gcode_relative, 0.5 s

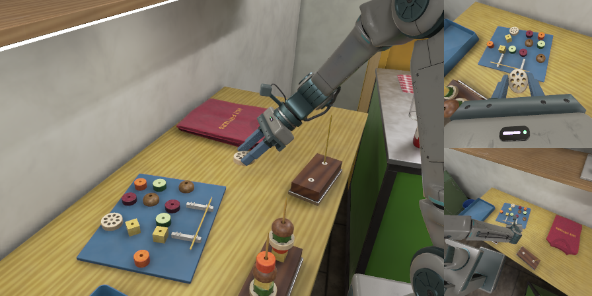R 426 -340 188, 66 25 -70, 35 -94 -1, 41. Base. Camera 312 374 657, 20 -82 -53, -97 -23 0

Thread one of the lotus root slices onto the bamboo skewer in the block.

G91 G1 X-92.5 Y-68.2 Z22.0 A0.0 B-0.2 C-16.2 S39.4
